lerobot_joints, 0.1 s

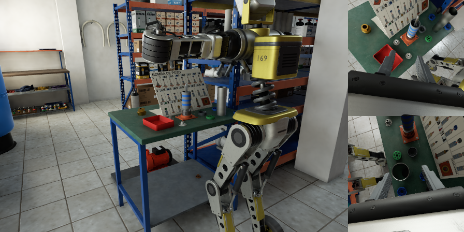R joints 69 60 -63 117 -79 76 -33, 393 -148 256, 3 52 -86, 100 -6 0, 68. L joints 99 105 -81 134 -65 66 -22, 328 287 335, 41 -50 -76, -78 -63 0, 46. Torso joints 434. Base. Camera -651 853 426, 81 -50 -30, -53 -85 -2
{"right_j1.pos": 68.6, "right_j2.pos": 60.3, "right_j3.pos": -63.0, "right_j4.pos": 117.4, "right_j5.pos": -78.8, "right_j6.pos": 75.5, "right_j7.pos": -33.0, "right_grip.pos": 62, "left_j1.pos": 98.8, "left_j2.pos": 104.9, "left_j3.pos": -81.2, "left_j4.pos": 134.1, "left_j5.pos": -65.3, "left_j6.pos": 66.1, "left_j7.pos": -21.8, "left_grip.pos": 42, "t1.pos": 434.0, "forward.pos": 0.0, "left.pos": 0.0, "turn_left.pos": 0.0}

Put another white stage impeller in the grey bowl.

{"right_j1.pos": 60.2, "right_j2.pos": 65.4, "right_j3.pos": -63.6, "right_j4.pos": 117.0, "right_j5.pos": -76.7, "right_j6.pos": 69.9, "right_j7.pos": -46.6, "right_grip.pos": 62, "left_j1.pos": 92.8, "left_j2.pos": 103.5, "left_j3.pos": -87.8, "left_j4.pos": 136.4, "left_j5.pos": -71.4, "left_j6.pos": 57.0, "left_j7.pos": -25.1, "left_grip.pos": 42, "t1.pos": 434.0, "forward.pos": 0.1, "left.pos": 0.0, "turn_left.pos": 0.0}
